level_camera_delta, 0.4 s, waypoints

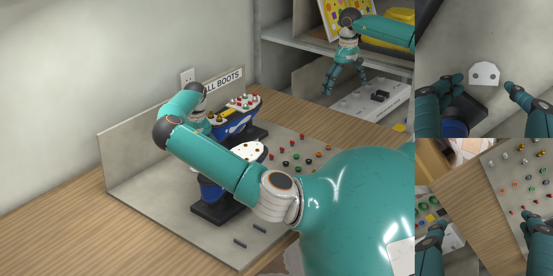R 418 859 1783, 0 100 0, -92 0 -39, 126, tips 0 -75 146, 12 74 147, -12 74 147. L -79 1021 1636, 1 100 0, -100 1 5, 71, tips 0 45 145, 12 -44 147, -12 -44 147. Base. Camera 1076, -3 50 86, 100 5 0

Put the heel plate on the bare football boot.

R500500500 L499525500500500501501t500500500i500499500m500500500 B500500500
